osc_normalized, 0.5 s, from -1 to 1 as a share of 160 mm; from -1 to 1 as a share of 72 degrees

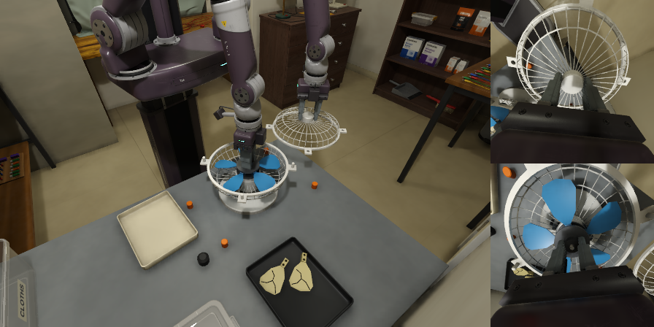R 393 -75 131, -1 0 -100, -42 91 0, 25. L 393 222 147, -1 0 -100, 79 61 -1, 41. Base. Camera 783 -473 632, -52 52 -68, 71 70 -2

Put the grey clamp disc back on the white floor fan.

[-0.001, 0.001, -0.018, 0.000, 0.000, 0.000, 1.00, 0.000, 0.000, 0.000, 0.000, 0.000, 0.000, 0.34, 0.000, 0.000, 0.000]
